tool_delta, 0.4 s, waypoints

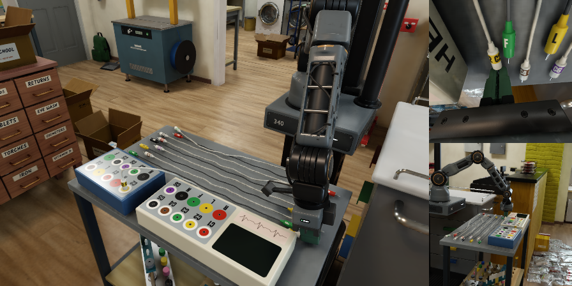R 216 514 437, 15 99 -7, 47 -1 88, 2. Base. Camera 1372, 0 53 85, 100 -1 0

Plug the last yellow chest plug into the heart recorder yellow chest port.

R508509495500500501498 B500500500
